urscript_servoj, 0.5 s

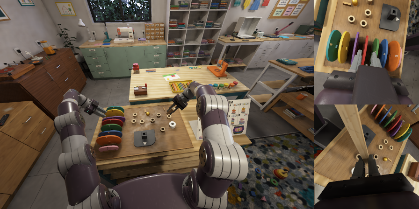R joints 15 16 48 53 -144 -80 -166, 496 -171 247, -4 61 -79, 67 60 43, 15. L joints 24 72 -9 41 -150 -91 63, 589 304 194, -1 -55 -84, -100 0 1, 30. Torso joints 642. Base. Camera 25 -13 782, 71 -10 -69, -14 -99 0
servoj([0.2622, 0.2790, 0.8367, 0.9259, -2.5078, -1.3883, -2.8980]) # right
rq_move(214) # right
servoj([0.4219, 1.2597, -0.1561, 0.7095, -2.6243, -1.5947, 1.0939]) # left
rq_move(174) # left
set_torso([0.642])
set_base([0.000, 0.000, 0.0000])

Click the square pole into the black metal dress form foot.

servoj([0.2629, 0.2798, 0.8359, 0.9250, -2.5077, -1.3891, -2.8975]) # right
rq_move(255) # right
servoj([0.4207, 1.2936, -0.1715, 0.6555, -2.6255, -1.6168, 1.1086]) # left
set_base([0.000, 0.001, -0.0029])
